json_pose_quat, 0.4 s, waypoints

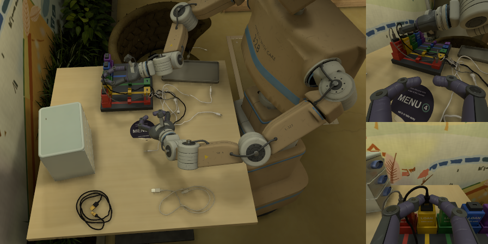R 654 -220 119, 93 -27 -25, -28 -96 -4, 4, tips 0 -11 145, 0 10 146. L 533 -29 75, 15 -94 -31, -99 -15 0, 19, tips 0 18 130, 0 -17 131. Base. Camera 685 729 1124, -20 -53 -82, -94 34 1
{"right": {"position": [0.654, -0.220, 0.119], "rotation": [0.073, 0.779, -0.125, 0.610], "gripper": 0.004, "thumb": [0.000, -0.011, 0.145], "index": [0.000, 0.010, 0.146]}, "left": {"position": [0.533, -0.029, 0.075], "rotation": [0.383, 0.615, -0.526, 0.446], "gripper": 0.019, "thumb": [0.000, 0.018, 0.130], "index": [0.000, -0.017, 0.131]}, "base": [0.000, 0.000, 0.000]}

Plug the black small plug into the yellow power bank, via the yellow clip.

{"right": {"position": [0.653, -0.220, 0.111], "rotation": [0.074, 0.780, -0.124, 0.609], "gripper": 0.000, "thumb": [0.000, 0.025, 0.119], "index": [0.000, -0.040, 0.103]}, "left": {"position": [0.532, -0.030, 0.075]}}
